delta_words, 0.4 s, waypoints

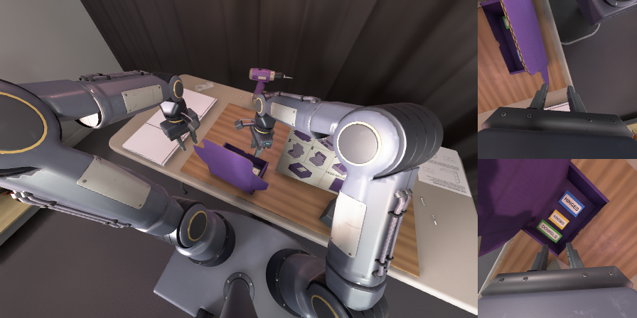R 67 557 389, -12 99 -5, -26 1 97, 35. L -183 493 371, 3 100 -6, -74 -2 -67, 39. Base. Camera 761, 0 85 53, 100 0 0

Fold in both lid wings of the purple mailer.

R right 34 up 48 near 84 cw 30 tipright 5 L right 6 down 3 away 34 tipaway 2 ccw 18 tipleft 2 close 3 B500500500
